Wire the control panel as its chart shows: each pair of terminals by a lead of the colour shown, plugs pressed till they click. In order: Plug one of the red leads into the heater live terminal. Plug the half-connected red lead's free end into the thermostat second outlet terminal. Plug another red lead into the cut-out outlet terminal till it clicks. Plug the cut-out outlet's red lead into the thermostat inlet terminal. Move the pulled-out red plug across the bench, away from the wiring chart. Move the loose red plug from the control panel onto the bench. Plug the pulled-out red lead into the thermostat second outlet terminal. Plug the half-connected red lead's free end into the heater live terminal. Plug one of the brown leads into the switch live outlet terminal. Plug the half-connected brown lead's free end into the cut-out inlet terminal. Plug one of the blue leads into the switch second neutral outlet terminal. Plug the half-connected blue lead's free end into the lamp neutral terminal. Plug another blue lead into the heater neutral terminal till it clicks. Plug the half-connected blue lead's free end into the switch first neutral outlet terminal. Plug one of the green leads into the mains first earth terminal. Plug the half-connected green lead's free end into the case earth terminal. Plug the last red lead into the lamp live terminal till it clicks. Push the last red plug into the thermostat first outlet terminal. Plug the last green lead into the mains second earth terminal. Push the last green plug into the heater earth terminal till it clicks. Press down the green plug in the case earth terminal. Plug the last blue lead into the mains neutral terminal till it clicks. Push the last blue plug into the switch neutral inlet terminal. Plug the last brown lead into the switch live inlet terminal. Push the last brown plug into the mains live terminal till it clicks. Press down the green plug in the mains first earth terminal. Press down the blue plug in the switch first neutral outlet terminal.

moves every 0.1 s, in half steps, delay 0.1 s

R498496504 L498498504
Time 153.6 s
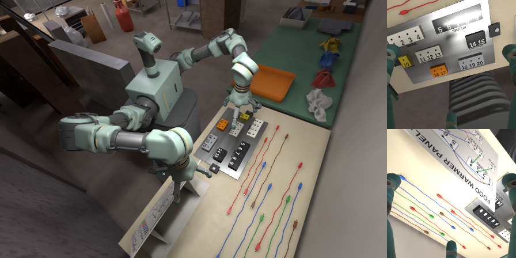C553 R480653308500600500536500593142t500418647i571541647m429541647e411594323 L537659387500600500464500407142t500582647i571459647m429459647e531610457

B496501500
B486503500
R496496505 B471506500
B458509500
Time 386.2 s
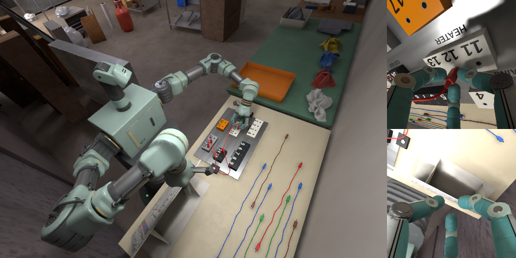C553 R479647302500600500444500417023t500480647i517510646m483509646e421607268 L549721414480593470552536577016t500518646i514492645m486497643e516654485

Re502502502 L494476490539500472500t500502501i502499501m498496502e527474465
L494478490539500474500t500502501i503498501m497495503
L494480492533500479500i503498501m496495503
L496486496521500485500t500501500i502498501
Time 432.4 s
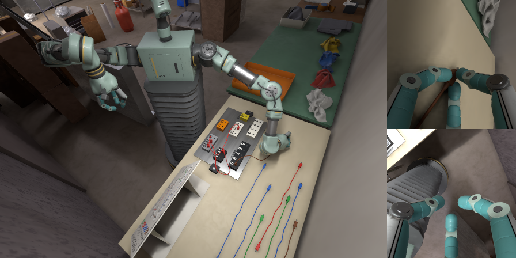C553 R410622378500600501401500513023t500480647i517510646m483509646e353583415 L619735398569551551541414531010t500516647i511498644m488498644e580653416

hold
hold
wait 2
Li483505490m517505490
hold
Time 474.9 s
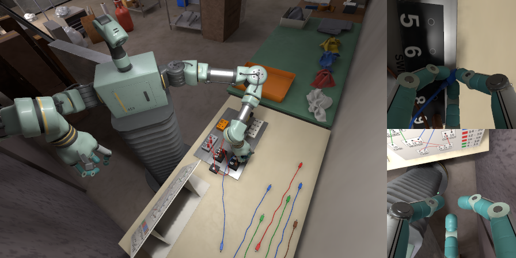C553 R414622312500600500404500473023t500480647i517510646m483509646e347582323 L551725365534594499594466497009t500515646i514497645m492498643e558635421

Li483504491
Lt500498500i484503492
Lt500496499m517503490
Lt500495499
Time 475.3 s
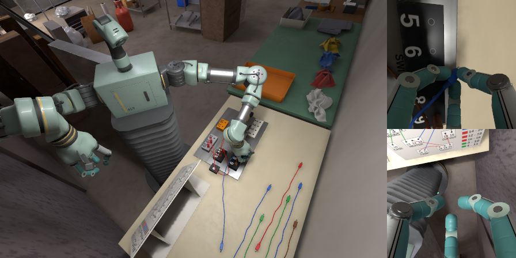C553 R413622312500600500404500473023t500480647i517510646m483509646e347582323 L551725365534594499594466497010t500517647i513498644m491500643e558635421

hold
hold
L499478501500500503500
L499458501501500507500
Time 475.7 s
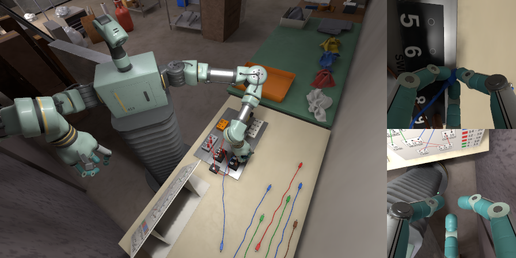C553 R413622312500600500404500473023t500480647i517510646m483509646e347582323 L551725365534594499594466497009t500515647i514498644m491499643e558635421

L501436501502498520500
L501422501501496534500
L503414503501494545500
L501410501501494551500
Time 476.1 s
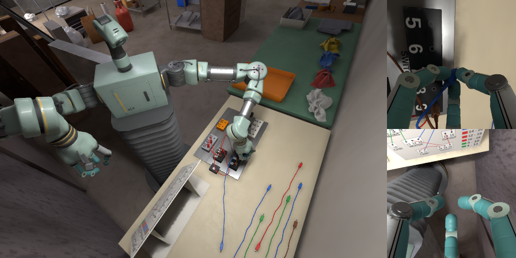C553 R413622312500600501404500473023t500480647i517510646m483509646e347582323 L551716365523597500597477498009t500515647i514498644m491499643e559631428

L500410500499494552500
L496414496499494552500
L482424489498492554500
L468444483498490554500
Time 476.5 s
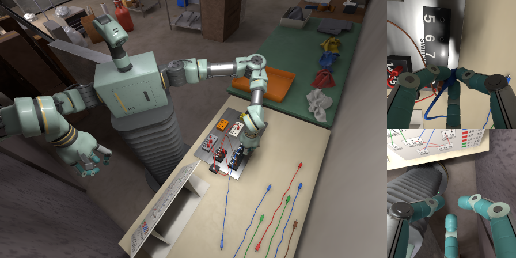C553 R414622312500600500404500473023t500480647i517510646m483509646e346582323 L550703365495600501600505501009t500515647i514498644m491499643e559629433

L461482481496486552500
L465522483496484549500
L478554490495480548500
L489568497494478546500
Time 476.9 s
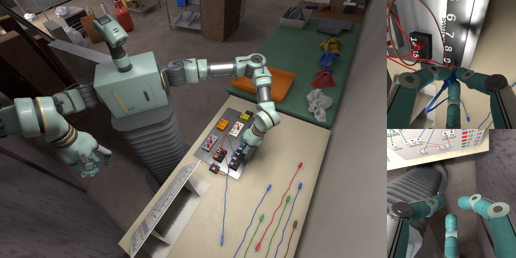C553 R413622312500600500404500473023t500480647i517510646m483509646e346582323 L544701362468595498594533508009t500515647i514498644m491499643e559630432

L496576501494480535500e499524484
L497578503495484524500
L497568503
L497554503
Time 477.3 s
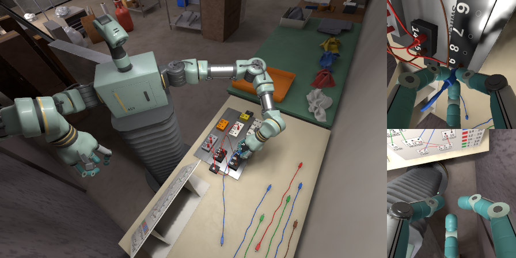C553 R414622312500600500404500473023t500480647i517510646m483509646e346582323 L543713361450586491585550516009t500515647i514498644m491499643e559634430

hold
L499514501500500500500
hold
hold
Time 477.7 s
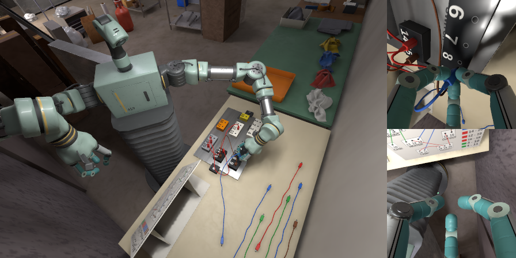C553 R413622312500600500404500473023t500480647i517510646m483509646e346582323 L543718361449586490584551517009t500515647i514498644m491499643e559635428

hold
hold
L494500500501500501500
L492504500504500504500
L492508500505500506500
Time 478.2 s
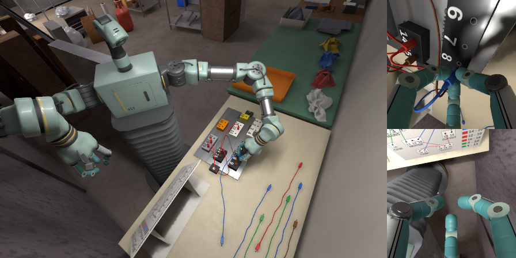C553 R413622312500600500404500473023t500480647i517510646m483509646e346582323 L543719361449586490584552517009t500515647i514498644m491499643e559636428

L493510498505500506500
L494508500
L496506501
L497504503
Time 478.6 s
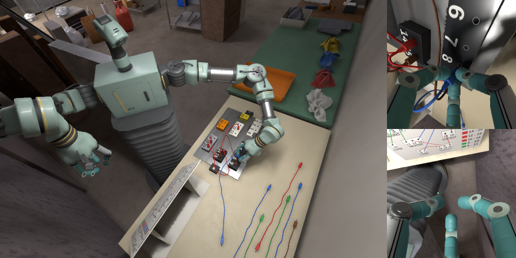C553 R414622311500600500404500473023t500480647i517510646m483509646e346582323 L543721361447584493582554518009t500515647i514498644m491499643e558637425

L497504503
L499504501
L499506501
L499508501
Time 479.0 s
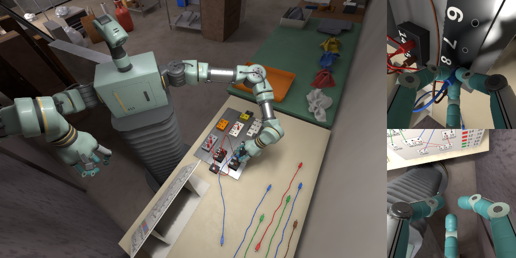C553 R413622312500600500404500473023t500480647i517510646m483509646e346582323 L543721361446584493582554518009t500515647i514498644m491499643e558637425

L496510501
hold
L497506503
Lt500501499
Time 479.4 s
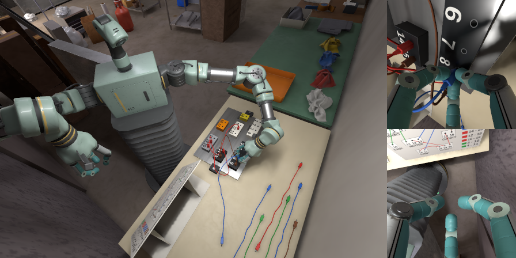C553 R413622312500600500404500473023t500480647i517510646m483509646e347582323 L542722361446584493582554518009t500515647i514497644m491499643e558638425

Lt500502499
Lt500502498
hold
L499506501
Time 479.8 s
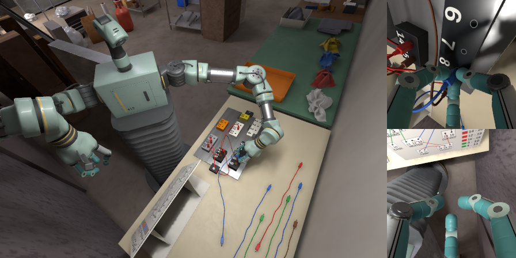C553 R413622312500600500404500473023t500480647i517510646m483509646e347582323 L542723361446584493582554518010t500517646i514497644m491499643e558638424

L500508503t500499501
L501512504
L501512504
L501514504
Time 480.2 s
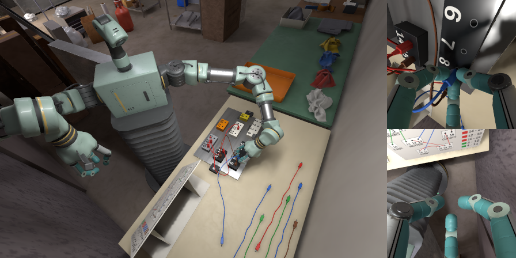C553 R413622312500600500404500473023t500480647i517510646m483509646e347582323 L542723360446584493582554518010t500516646i514497644m491499643e558638424

hold
hold
L500512506
hold
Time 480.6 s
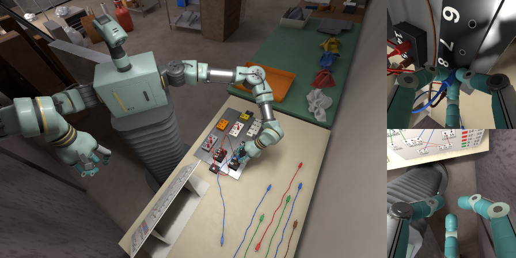C553 R413622312500600500404500473023t500480647i517510646m483509646e347582322 L543723360446584492582554518010t500516646i514496644m492498643e558638424

hold
hold
L498502504i491503496m509503495
L498496504502500496500i499500500m501500500
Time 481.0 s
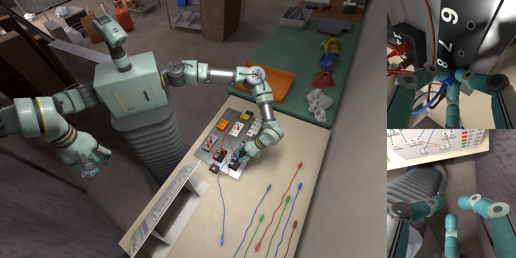C553 R413622312500600500404500473023t500480647i517510646m483509646e347582322 L543724361446584492582554518009t500514646i514496644m492498643e558638424

L496488504504500483500t500503501i501499500m499499500
L493482504504500469500t500504500i502498500m498498500
L489474502505500458500t500505501i502498500m498498500
L487470501505500452500t500503500
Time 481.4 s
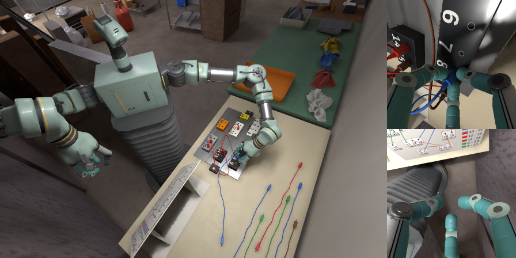C553 R414622311500600501404500473023t500480647i517510646m483509646e347582323 L543723361457590495588543519016t500518646i516494645m488497643e559636426

L486470499505502452500
L487472498505502452500i499501500
L489474497505502452500t500501500i499500500m498498500
L490476498505500455500i500498501m496496502
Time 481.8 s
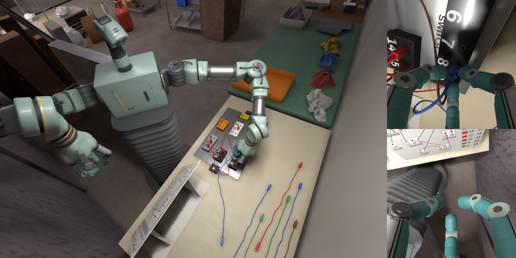C553 R413622312500600500404500473023t500480647i517510646m483509646e346582323 L542719361478598497596522519017t500520646i517494645m488496644e559633427

L493480498504500466500i501497501m495495502
Li502497501m496496502
Li502497501
hold
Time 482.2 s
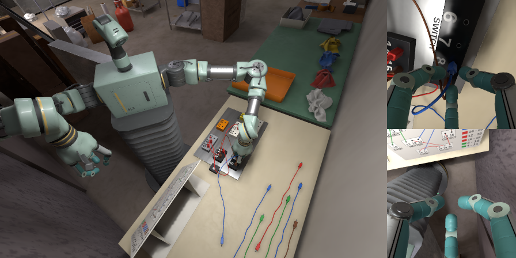C553 R413622311500600501404500473023t500480647i517510646m483509646e347582323 L541717361496600500598504519023t500520646i517491646m483491646e559632425

Lm499499501
hold
L497500503t500496500i493504500m506503500
L497506506i497501500m502501500
L498508507t500492497i490505495m510505495
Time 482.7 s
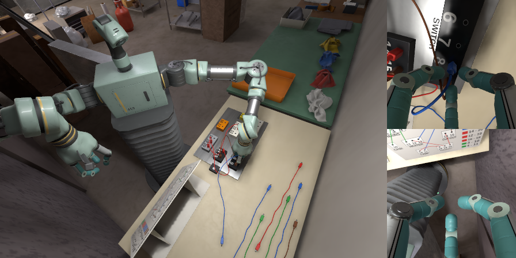C553 R414622312500600500404500473023t500480647i517510646m483509646e347582323 L542717361496600500598504519020t500519646i516491647m484491646e559632425

Lt500498500i497501500m502501500
Lt500497501i498501501m502501501
hold
L499498501t500496501i498501501m503501501
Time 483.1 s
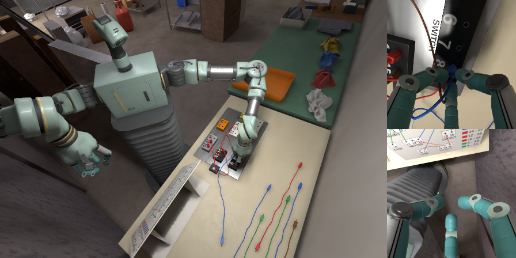C553 R414622312500600500404500473023t500480647i517510646m483509646e346582323 L542718361496600500598504519012t500514647i512493646m488493646e559632425

Lt500491495i488507493m512507493
L500500500t500498500i498501500m502501500
Li501500501
Lt500500501i499501500m501500500
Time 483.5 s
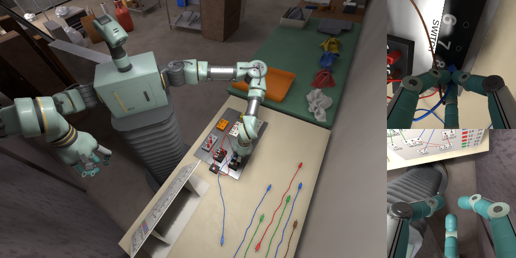C553 R413622312500600500404500473023t500480647i517510646m483509646e346582323 L542718361496600500598504519004t500510646i508495646m491495645e559632425

Lt500495497i493504496m507504496
Lt500495498i494504497m506504497
Lt500498499i497502499m503502499
hold
hold
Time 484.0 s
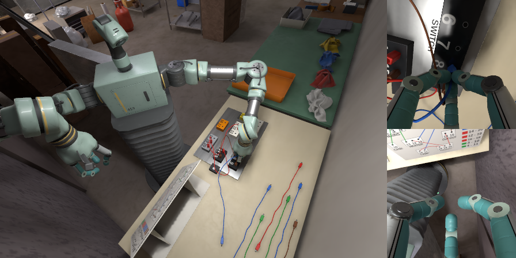C553 R413622312500600500404500473023t500480647i517510646m483509646e347582323 L542718361496600500598504519003t500510646i508495646m492495646e559632425

L496498501i498501499m502501499
Lt500499499m501501499
L496502501t500499500i499500500m501500500
L497506500
L499512501t500499500m501500500e499498484
L497516503
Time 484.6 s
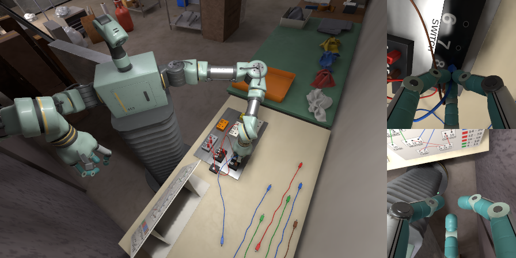C553 R413622312500600500404500473023t500480647i517510646m483509646e347582323 L542719361496600499598504519003t500510646i509495646m492495646e559632425

L498522504
L498526504m499500501
L500526506i499500500
Lt500499500
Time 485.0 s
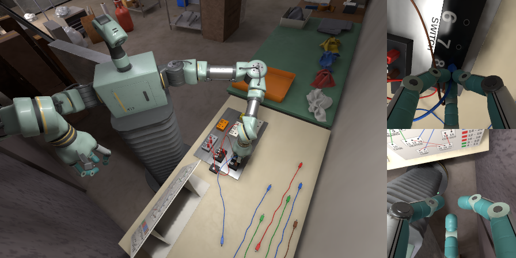C553 R413622312500600500404500473023t500480647i517510646m483509646e347582323 L541719361496600499598504519003t500510646i510496646m493496645e559632424

L500516506
L500506506i497500499m500500501
L500500506t500498499
L500496506
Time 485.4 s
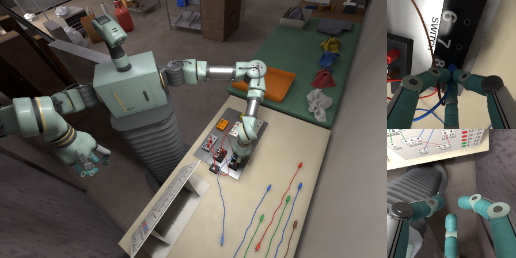C553 R413622312500600500404500473023t500480647i517510646m483509646e347583322 L541719361496600499598504519003t500510647i510496646m493496644e559632424

L500496506i498500500
Lt500499500m499500501
hold
hold
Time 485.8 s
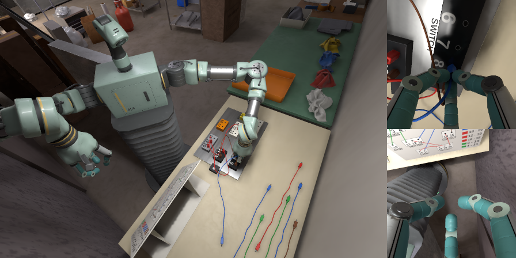C553 R414622312500600500404500473023t500480647i517510646m483509646e347582323 L542719361496600499598504519004t500510647i509494647m492495645e559631424

hold
hold
Lt500500499i500500499m499500501
Lt500504500i503499500m496498501
Lt500508500i506497500m492496501
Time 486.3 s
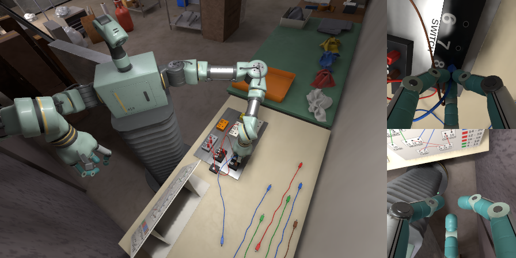C553 R413622312500600500404500473023t500480647i517510646m483509646e347582323 L542719361496600500598504519005t500511646i510494646m492495645e559631424

Lt500508500i507496500m491495501
Lt500506500
hold
hold
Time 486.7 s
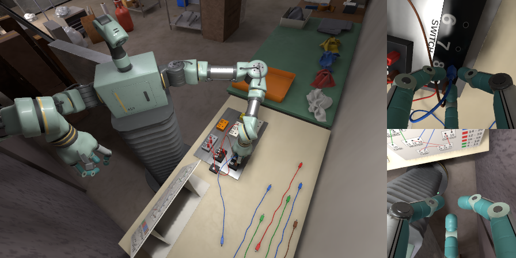C553 R414622312500600500404500473023t500480647i517510646m483509646e347582323 L542719361496600500598504519021t500519647i516491646m484491646e559631424

hold
L497486500
L499470501
L499446501
L499424501
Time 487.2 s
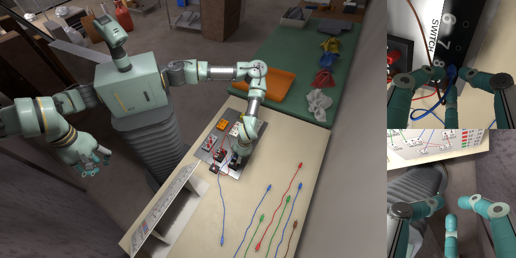C553 R414622312500600500404500473023t500480647i517510646m483509646e346582323 L542717361496600500598504519023t500520647i517490646m483490646e559631425

L499410501
L497408500
L497418503
L496434501
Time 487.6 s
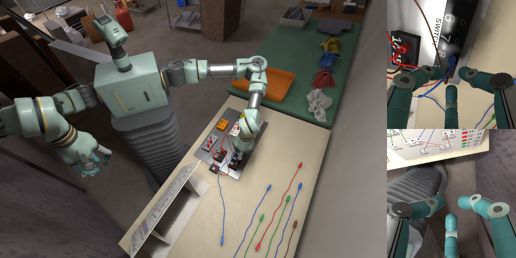C553 R413622312500600500404500473023t500480647i517510646m483509646e346582323 L542704361496600499598504519023t500520647i517490646m483490646e559627429

L496454501
L496472501
hold
hold
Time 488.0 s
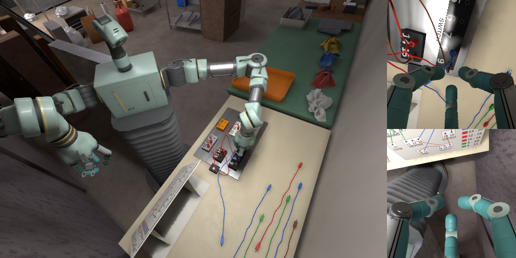C553 R413622312500600500404500473023t500480647i517510646m483509646e347582323 L542697361496600500598504519023t500520647i517490646m483490646e559626429

hold
hold
B500500502
B500500507
B500500514
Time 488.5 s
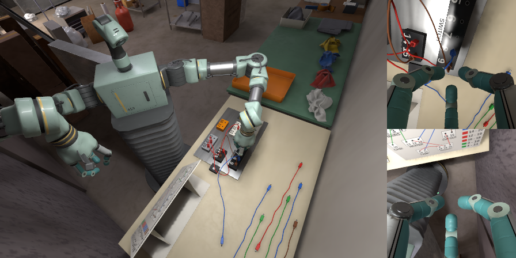C553 R414622312500600500404500473023t500480647i517510646m483509646e347582322 L542697362496600500598504520023t500520647i517490646m483490646e559626430

B500500522
B500500531
B499500539
B499500546
